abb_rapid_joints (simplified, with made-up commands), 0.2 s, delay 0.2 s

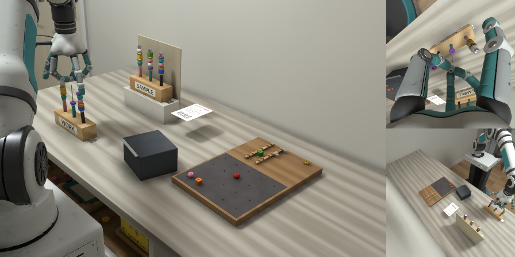R joints -52 40 70 0 69 46, 465 516 169, 0 0 -100, 99 10 0, 11, tips 0 -13 132, 89 -29 145, 8 11 132, -8 11 132, -89 -29 145. Torso joints 615. Base. Camera -111 -565 622, 64 62 -46, 71 -70 3
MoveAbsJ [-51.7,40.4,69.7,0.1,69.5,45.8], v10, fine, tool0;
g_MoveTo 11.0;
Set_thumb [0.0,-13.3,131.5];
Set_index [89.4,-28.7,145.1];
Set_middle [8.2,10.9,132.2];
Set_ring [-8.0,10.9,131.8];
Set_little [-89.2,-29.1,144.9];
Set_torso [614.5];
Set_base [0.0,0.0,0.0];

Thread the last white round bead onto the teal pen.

MoveAbsJ [-51.8,41.1,69.3,0.1,69.4,45.9], v20, fine, tool0;
g_MoveTo 0.0;
Set_thumb [0.0,-7.8,127.7];
Set_index [89.1,-28.5,145.2];
Set_middle [4.3,5.9,128.2];
Set_ring [-4.5,7.1,128.8];
Set_little [-88.9,-28.9,145.0];
